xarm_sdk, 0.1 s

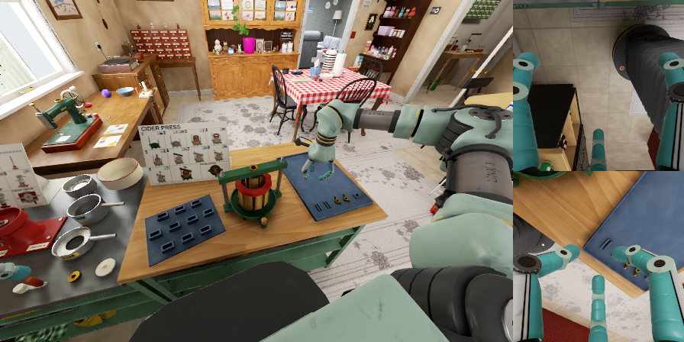R 463 -401 212, 0 0 -100, 10 -100 0, 44, tips 0 -34 146, 24 14 147, -24 14 147. L 292 382 364, 0 0 -100, 36 -93 0, 142, tips 0 82 147, 71 -41 147, -71 -41 147. Base. Head -22 43. Camera 102 -9 673, 68 -28 -68, -37 -93 1
right.set_servo_cartesian([463.5, -400.9, 212.1, 179.8, -0.2, 5.6])
right.set_gripper_position(262)
right.move_thumb(0.0, -34.2, 146.5)
right.move_index(24.0, 13.8, 146.8)
right.move_middle(-24.1, 13.8, 146.8)
left.set_servo_cartesian([292.4, 382.4, 364.2, -179.8, 0.0, 20.8])
left.set_gripper_position(850)
left.move_thumb(0.0, 82.0, 146.6)
left.move_index(71.1, -41.0, 146.5)
left.move_middle(-71.1, -41.0, 146.5)
base.move(0.0, 0.0, 0.0)
head.move(-21.6, 43.2)

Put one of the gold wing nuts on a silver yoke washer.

right.set_servo_cartesian([446.1, -461.5, 160.3, 179.7, -0.3, 2.4])
right.set_gripper_position(223)
right.move_thumb(0.0, -31.3, 146.5)
right.move_index(19.0, 11.3, 145.3)
right.move_middle(-19.1, 11.2, 145.3)
left.set_servo_cartesian([292.2, 382.4, 364.2, -179.8, 0.1, 20.8])
base.move(-0.1, 0.2, 0.0)
